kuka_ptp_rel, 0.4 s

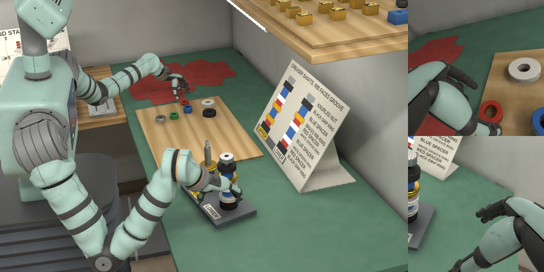R joints 21 13 11 129 77 -131 68, 440 -220 967, 0 34 -94, 100 0 0, 81, tips 13 -10 103, 18 89 104, 3 90 105. L joints 15 46 36 61 64 -69 31, 445 684 852, 28 -25 -93, -67 -75 0, 41, tips 13 -2 104, 13 -75 106, 6 -37 62. Torso joints 272. Base. Camera 293 -1304 1765, 10 87 -49, 99 -15 -6

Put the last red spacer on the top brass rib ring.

L: PTP_REL {A1 0.48, A2 -0.44, A3 -0.37, A4 -1.66, A5 -0.50, A6 1.70, A7 -1.51}
L: GRIP(35.5)
L: SET_thumb({thumb_x 0.0, thumb_y -4.9, thumb_z 0.0})
L: SET_index({index_x 0.0, index_y 3.8, index_z 0.0})
